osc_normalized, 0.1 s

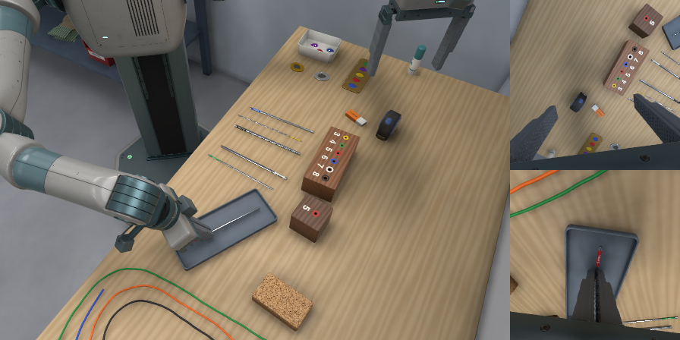R 648 146 26, -17 38 -91, -92 -40 0, 4. L 473 583 304, 0 0 -100, 0 -100 0, 128. Camera 1047 192 816, -57 9 -82, 14 99 1

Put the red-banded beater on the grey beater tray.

[0.000, 0.000, 0.000, 0.000, 0.000, 0.000, 1.00, 0.000, 0.000, 0.000, 0.000, 0.000, 0.000, -1.00]
